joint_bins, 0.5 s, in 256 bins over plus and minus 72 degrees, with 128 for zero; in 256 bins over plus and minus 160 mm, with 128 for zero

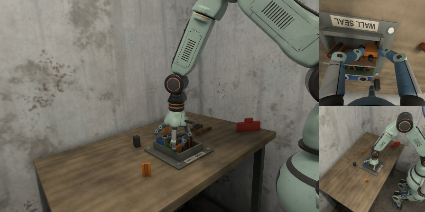R joints -20 28 118 -10 22 -40, 403 146 59, 7 1 -100, 37 93 3, 90, tips 0 -26 147, 18 11 148, -97 56 127. Torso joints 275. Base. Camera -130 624 397, 77 -59 -24, -62 -78 -6

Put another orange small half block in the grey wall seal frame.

128 128 128 128 128 128 178 128 117 129 138 137 130 128 128 128 128 128 128 128
